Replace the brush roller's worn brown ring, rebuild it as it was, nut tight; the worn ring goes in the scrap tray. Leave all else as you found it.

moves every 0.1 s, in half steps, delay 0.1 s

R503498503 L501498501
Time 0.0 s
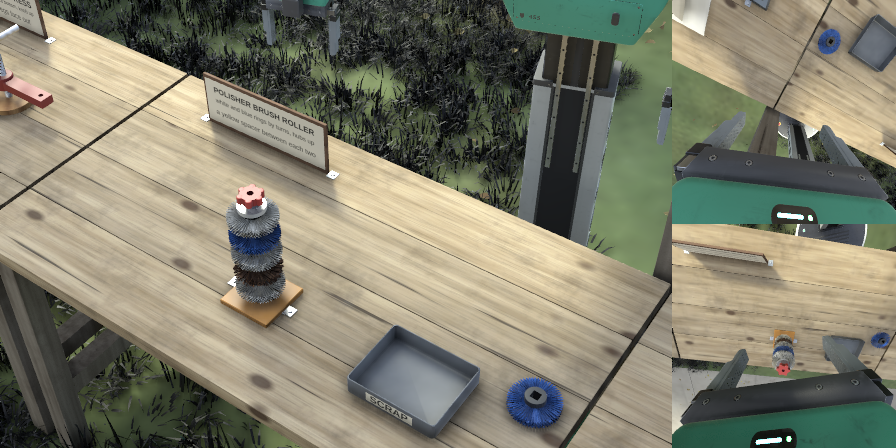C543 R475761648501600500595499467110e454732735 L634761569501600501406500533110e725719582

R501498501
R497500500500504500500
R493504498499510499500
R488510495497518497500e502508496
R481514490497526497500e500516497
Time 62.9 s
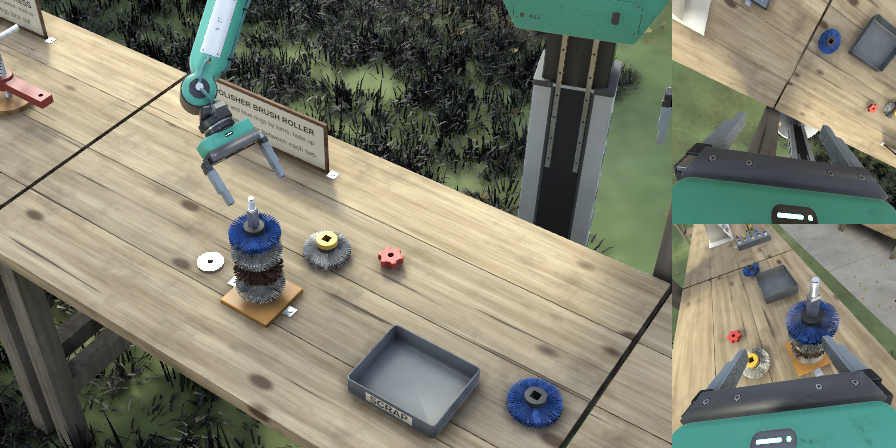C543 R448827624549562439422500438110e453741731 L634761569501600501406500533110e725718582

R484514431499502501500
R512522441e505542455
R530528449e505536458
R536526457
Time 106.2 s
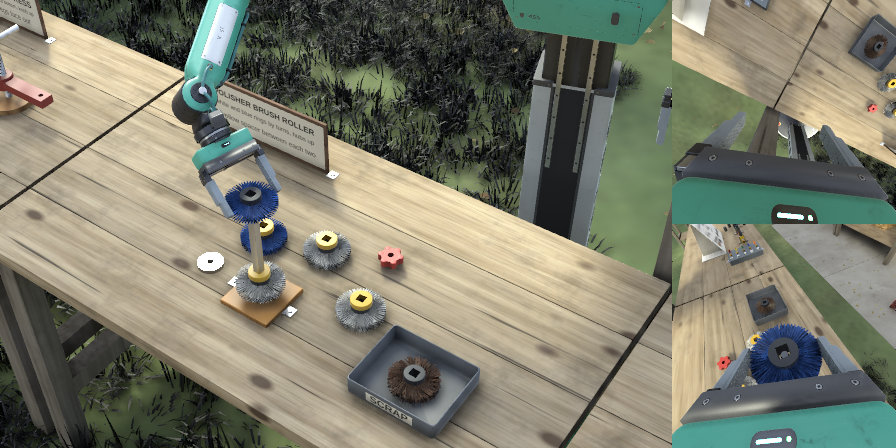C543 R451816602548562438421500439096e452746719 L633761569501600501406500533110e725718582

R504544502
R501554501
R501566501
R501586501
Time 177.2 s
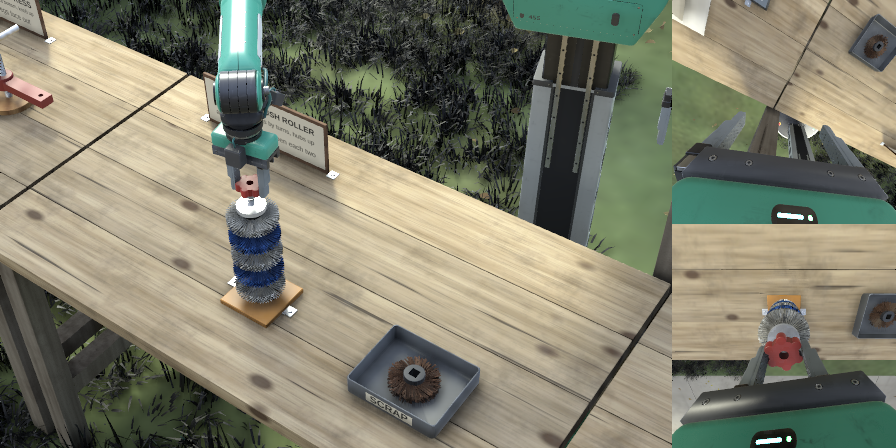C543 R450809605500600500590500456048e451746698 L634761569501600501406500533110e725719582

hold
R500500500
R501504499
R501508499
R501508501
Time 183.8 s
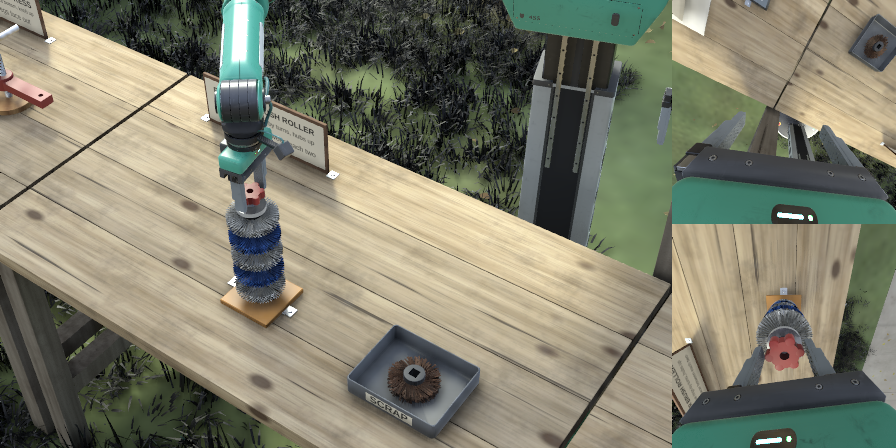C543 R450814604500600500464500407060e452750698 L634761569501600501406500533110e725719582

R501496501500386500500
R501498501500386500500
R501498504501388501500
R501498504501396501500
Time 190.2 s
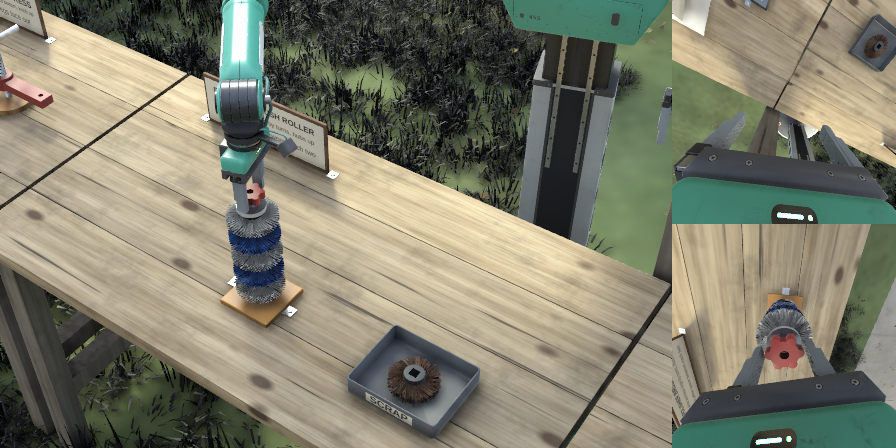C543 R450814605500600500465500406060e452749698 L634761569501600501406500533110e725718582

R503498503500386500500
R503498503500386500500
R501498501500388500500
R501496501501394501500
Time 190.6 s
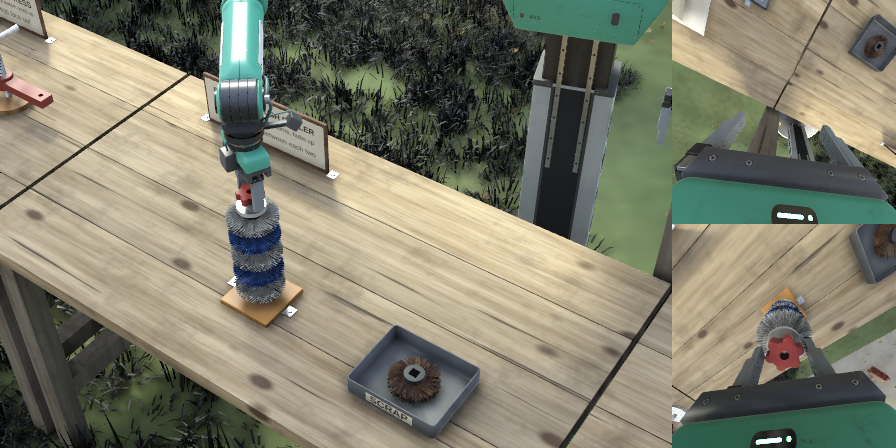C543 R450814605500600500554500416060e452748698 L634761569501600501406500533110e725718582

R501496501501408501500
R503498503500444500500
hold
R503498503500496500500
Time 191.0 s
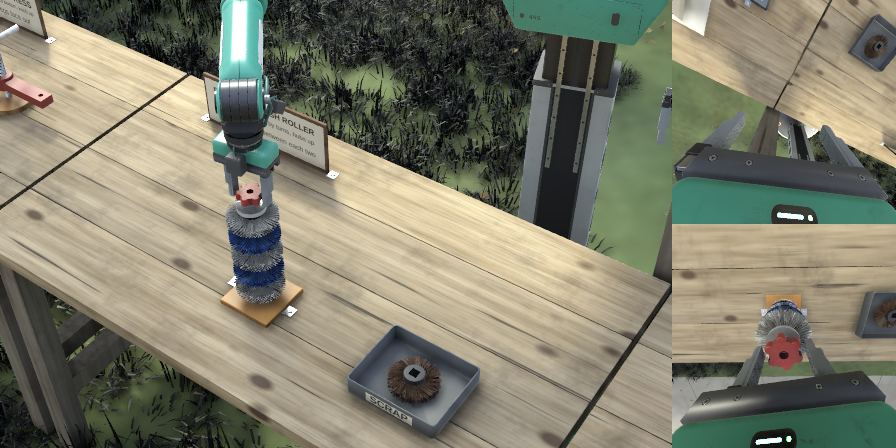C543 R450814605500600500590500456060e452747698 L634761569501600501406500533110e725718582

hold
hold
R501500501500502500460
R501500501500508500460
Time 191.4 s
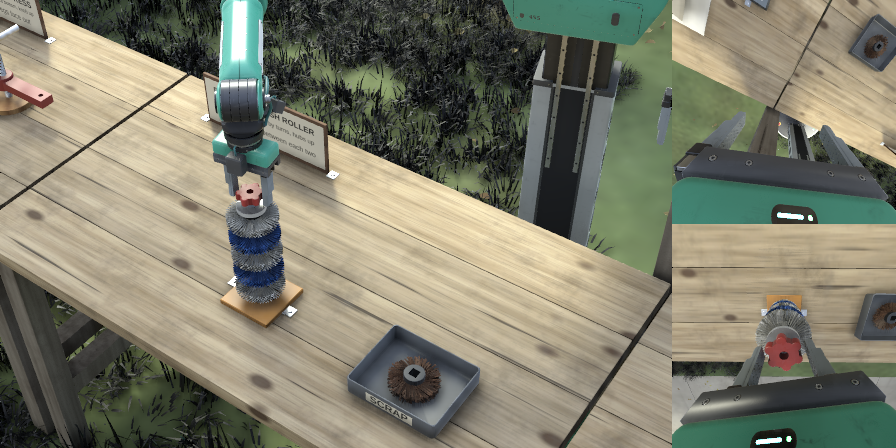C543 R450814605500600500590500456059e452747698 L634761569501600501406500533110e725718582

R501500501500536500460
R501500501500570500490
R501500501500596500490
R501500501500608500490
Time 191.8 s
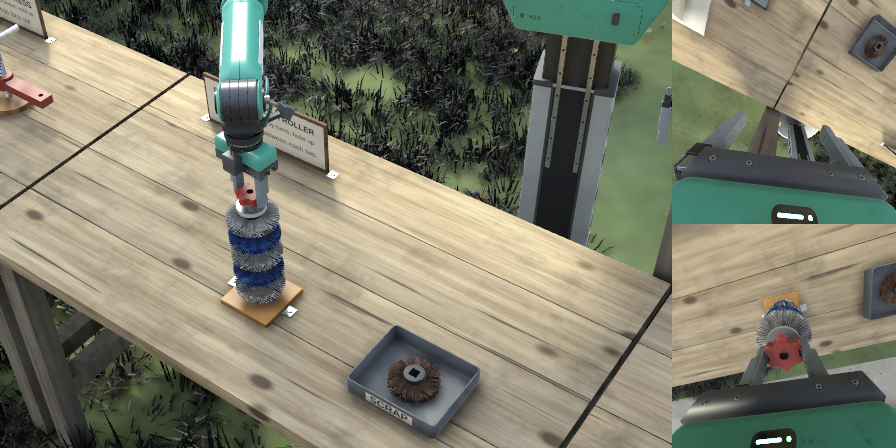C543 R450814605500600500570500428048e452748698 L634761569501600501406500533110e725718582

R501500501500612500500
R501500501500614500500
R501500501500616500500
R500500503500616500500e500502494
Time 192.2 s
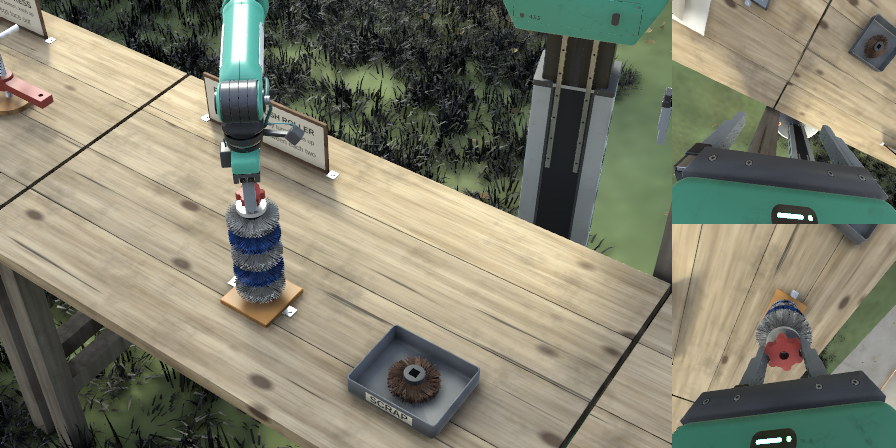C543 R450814604500600500496500400048e452749698 L634761569501600501406500533110e725718582

R500500503499614501500
R500500503499614501500
R500500503500614500500
R500500503500614500500
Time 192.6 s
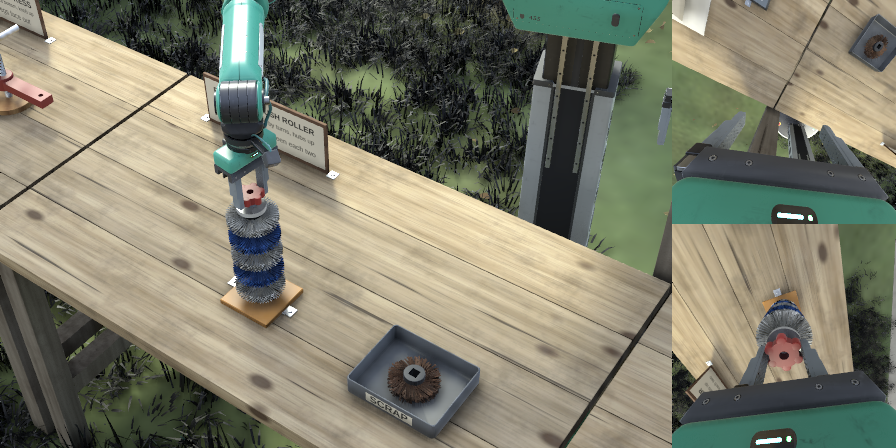C543 R450814604500600500423500436048e452750698 L634761569501600501406500533110e725719582

R501500504499614501500
R501500504499614501500
R501500504500614500500
R501500504500614500500
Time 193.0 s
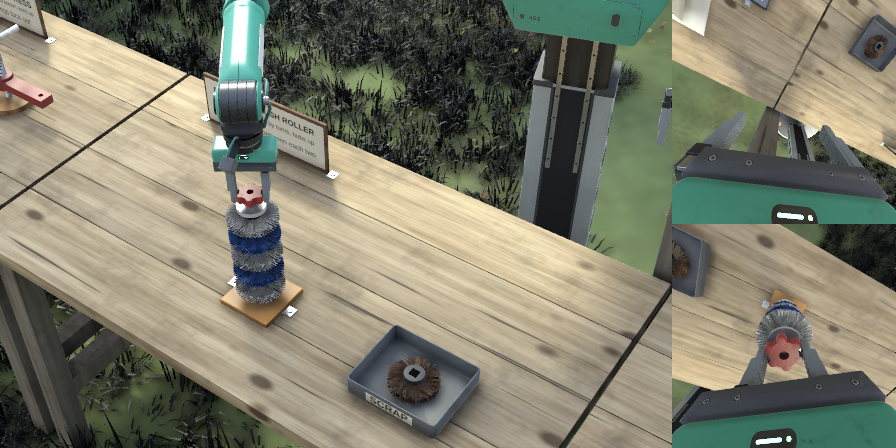C543 R450814604501600500401501514048e452751698 L634761569501600501406500533110e725719582

R501500504501616501500
R503500503501614501500
R503500503500614500500
R503500503500614500500
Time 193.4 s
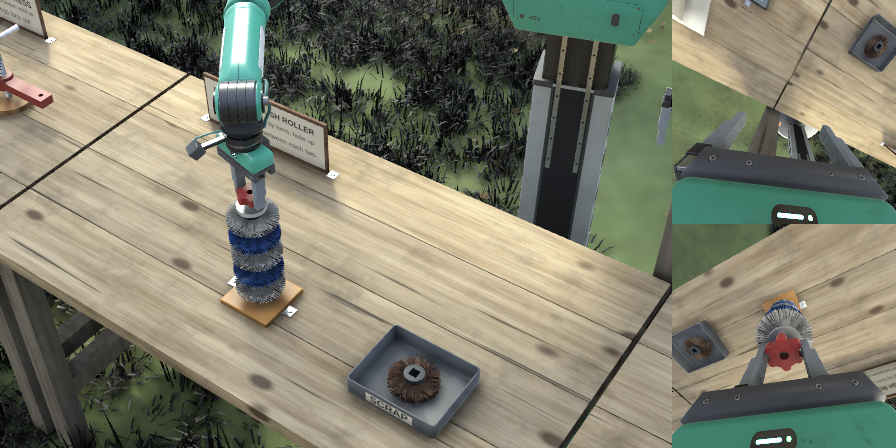C543 R449814604500600500444500583048e453753698 L634761569501600501406500533110e725719582

R503500503501614501500
R503500503501614501500
R503500503500614500500
R501500501500614500500
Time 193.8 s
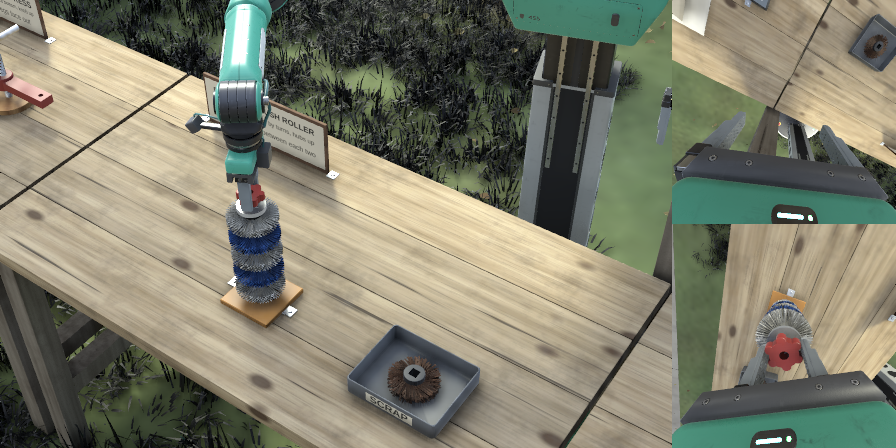C543 R449814604500600500523500597048e454755698 L634761569501600501406500533110e725719582

R501500501500606500500
R501500501500592500500e502502493
R501500501500556500500
hold
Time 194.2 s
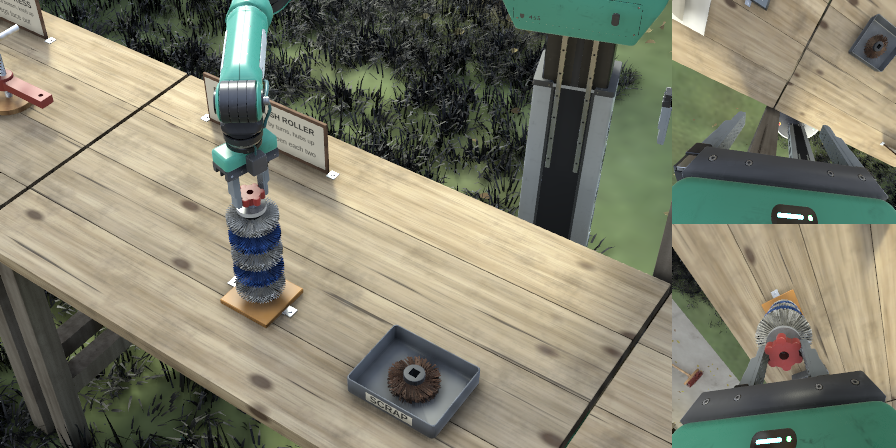C543 R449814605500600500581500558048e454757698 L634761569501600501406500533110e725719582

hold
R501500501500500500500
hold
R501498501500500500512
hold
R501496501500494500500
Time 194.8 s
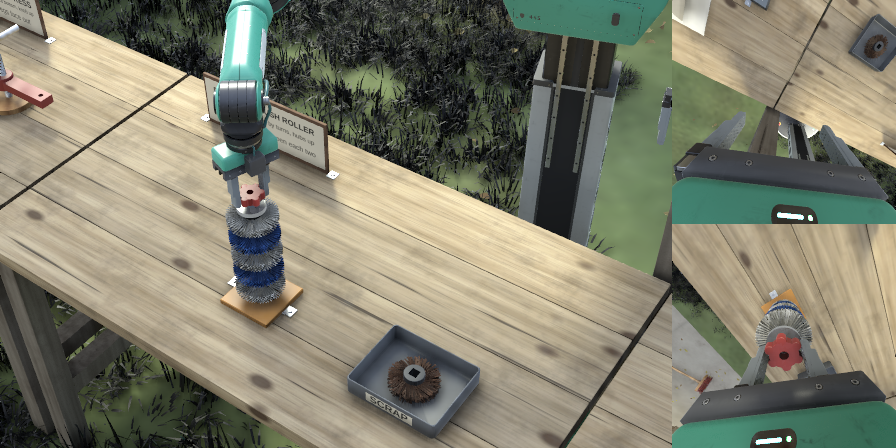C543 R449814605500600500583500555055e454756698 L634761569501600501406500533110e725719582

R503496500500464500500
R503496500500430500500
R501496501500404500500
R503498503500392500500
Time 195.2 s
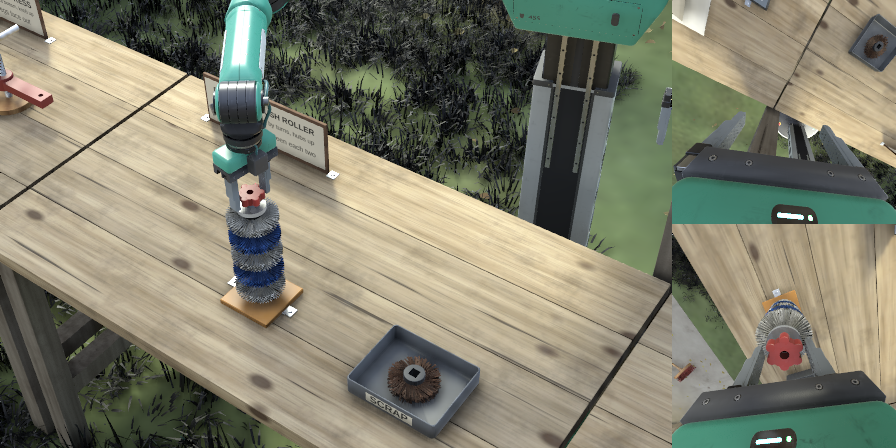C543 R450814604500600500567500574060e454756698 L634761569501600501406500533110e725719582

R503498503500388500500
R501498501500386500500
R501498501500386500500
R501496501499386501500
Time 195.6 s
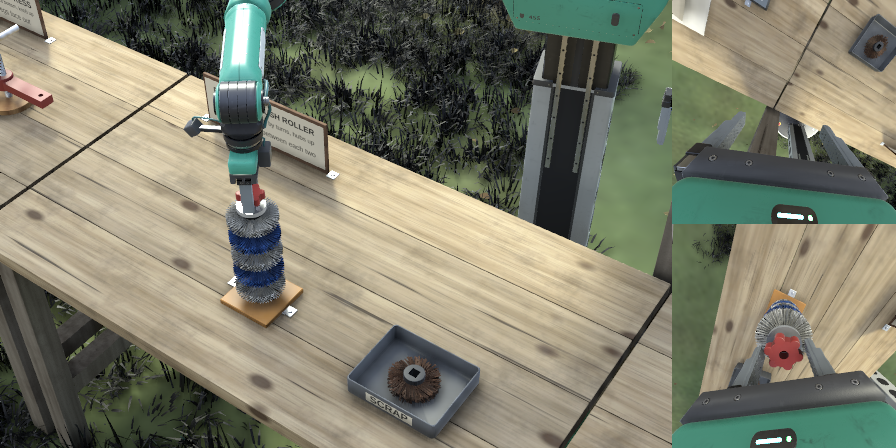C543 R450814604500600500493500600060e453754698 L634761569501600501406500533110e725719582

R503498503500386500500
R503498503500386500500
R501498501500386500500
R501498501500386500500
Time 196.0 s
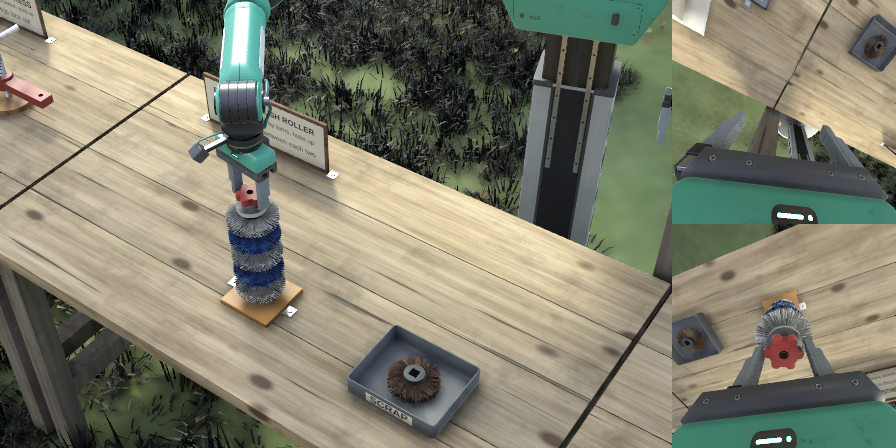C543 R450814604500600500421500562060e453753698 L634761569501600501406500533110e725719582

R501498501500386500500
R503498503500386500500
R503498503500386500500
R501496501500386500500
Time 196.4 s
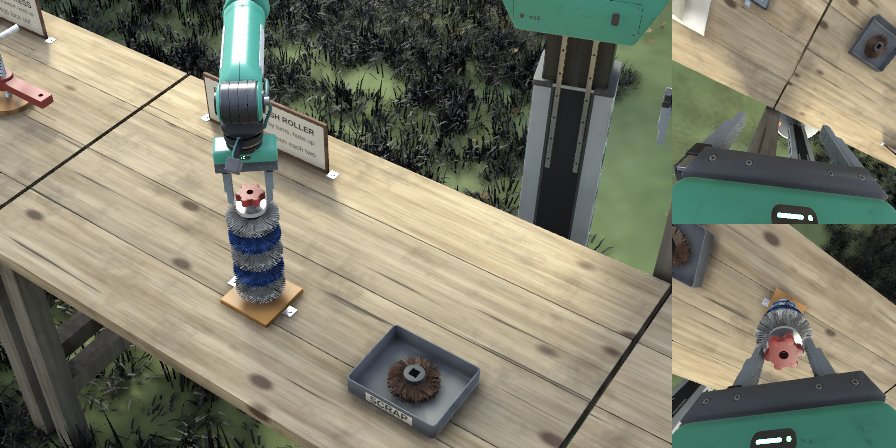C543 R450814605500600500401500483060e452751698 L634761569501600501406500533110e725719582

R501496501500386500500
R501498501500386500500
R503498500501386499500
R501498501501386499500
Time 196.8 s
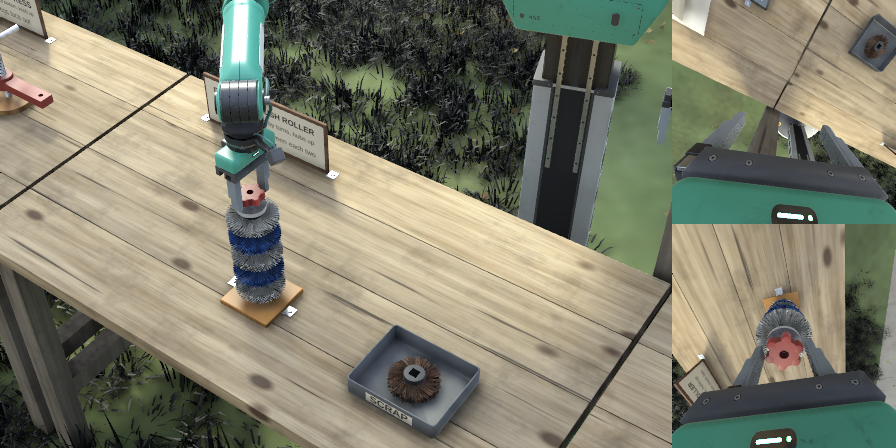C543 R450814604500600500446500416060e452750698 L634761569501600501406500533110e725719582

R503498503500386500500
R503498503500386500500
R503498503500386500500
R501498501500386500500
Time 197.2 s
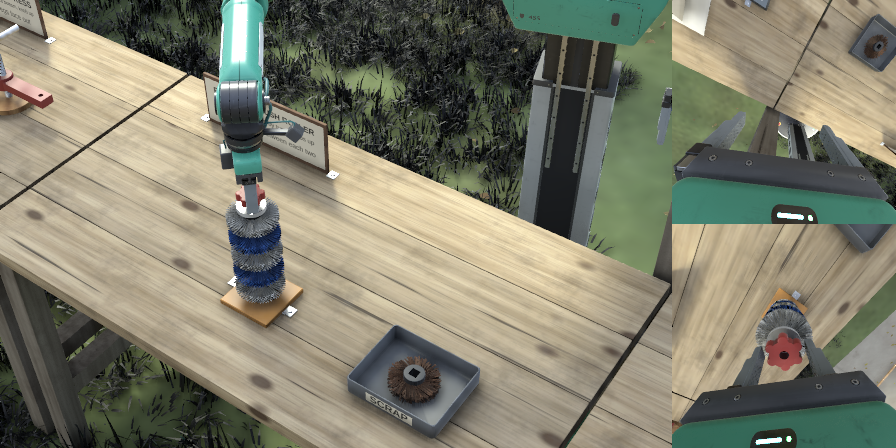C543 R450814604500600500526500403060e452749698 L634761569501600501406500533110e725719582

R501498501500394500500
R501496501500408500500
R501496501500444500500
hold
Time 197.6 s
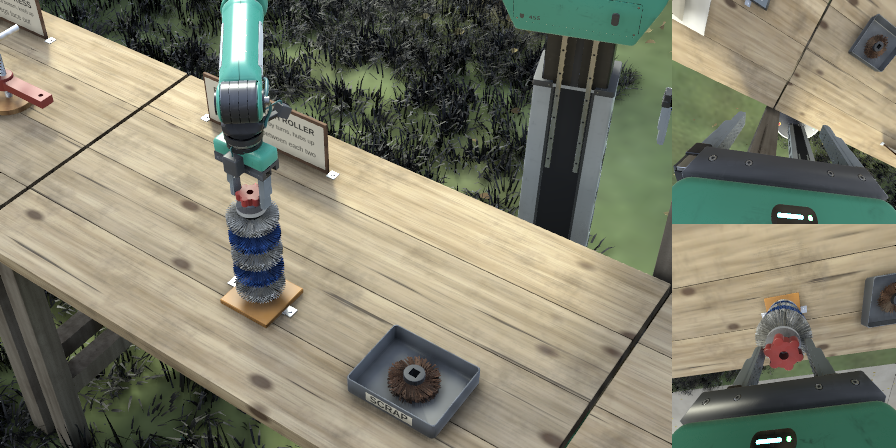C543 R450814604500600500585500448060e452748698 L634761569501600501406500533110e725719582

hold
hold
R503500503500500500460
R503500503500506500460
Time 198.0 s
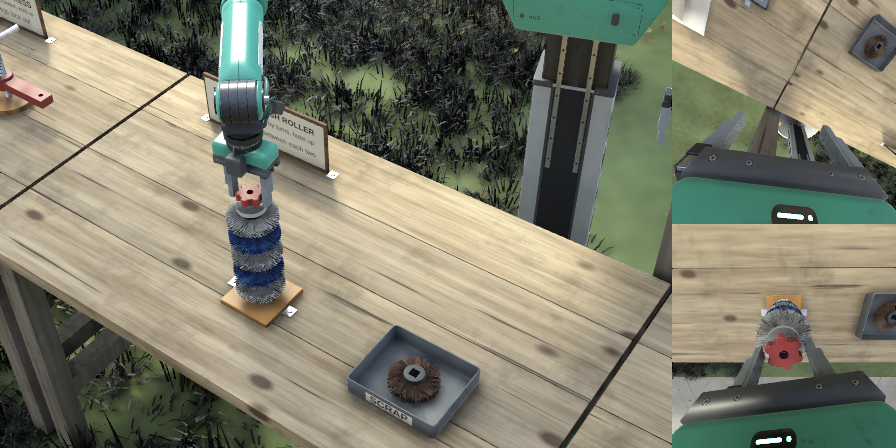C543 R450814604500600500590500456060e452748698 L634761569501600501406500533110e725719582

R501500501500536500460
R501500501500570500490e500500494
R501500501500596500490
R501500501500608500490
